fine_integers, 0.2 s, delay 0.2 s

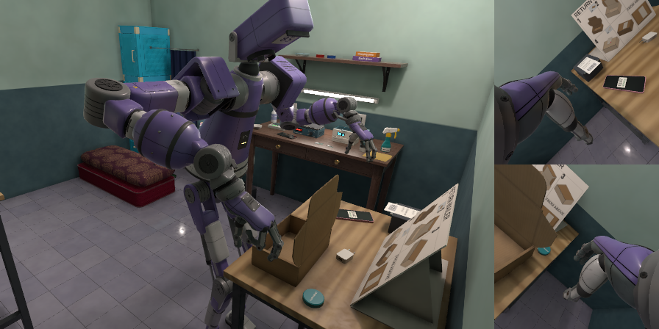R 408 -378 991, 0 -1 -100, 97 25 0, 68, tips 15 5 125, 24 88 126, 6 88 125, -10 40 66. L 335 418 994, 0 0 -100, -98 18 0, 96, tips 15 8 124, 24 -102 125, 6 -104 125, -10 -40 66. Base. Camera 750 -846 1429, -58 72 -38, 76 64 5
40771,-37812,99065,19186,24825,-94,6776,1518,534,12471,2371,8816,12557,625,8804,12537,-998,4024,6591,33455,41803,99395,20061,-24176,-38,9597,1505,832,12408,2370,-10163,12543,587,-10367,12526,-959,-3984,6584,0,0,0

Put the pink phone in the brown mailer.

40777,-37803,99064,19186,24828,-83,6823,1532,502,12470,2368,8835,12556,614,8812,12534,-998,3953,6575,36227,35536,94364,16229,-26874,106,8377,1509,-245,12613,2379,-9698,12659,585,-9801,12624,-958,-4081,6465,-15,17,-1
